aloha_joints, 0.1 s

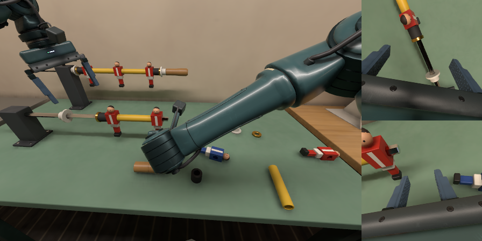R joints 119 1 -113 115 -125 82 122, 463 47 85, 84 1 -54, 1 -100 0, 46. L joints 137 50 -125 71 -53 96 -109, 500 350 219, 5 -21 -98, -80 58 -17, 110. Torso joints 244. Base. Head 4 33. Camera 118 6 372, 83 5 -55, 7 -100 0
[2.389, 0.864, -2.176, 1.239, -0.922, 1.682, -1.910, 1.00, 2.086, 0.009, -1.975, 1.999, -2.185, 1.437, 2.131, 0.42, 0.244, 0.000, 0.000, 0.000, 0.065, 0.580]

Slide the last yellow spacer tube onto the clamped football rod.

[2.389, 0.864, -2.176, 1.239, -0.923, 1.682, -1.909, 1.00, 2.108, 0.204, -1.977, 2.133, -2.107, 1.368, 2.072, 0.42, 0.245, 0.000, 0.000, 0.000, 0.065, 0.578]
